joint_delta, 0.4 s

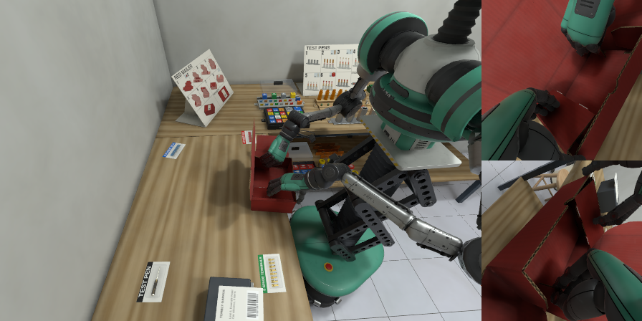R joints -1 20 -27 115 -163 61 123, 424 -83 48, 52 -25 -82, 24 96 -15, 0, tips 17 40 124, 22 53 126, 2 48 124, -12 45 120, -27 49 109. L joints 24 56 -57 126 21 -53 33, 384 111 73, 11 4 -99, -82 57 -7, 85, tips 22 -5 125, 17 -104 123, 3 -106 124, -13 -103 122, -28 -99 105. Torso joints 342. Base. Camera 565 583 713, -3 -72 -69, -100 5 -1

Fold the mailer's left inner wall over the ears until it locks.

R502500499498499500499500t503541474i496472485m503492495r501498499l499500500 L604527458427784566210499t498499500i500501500m501501501r500500500l500501501 B500500500
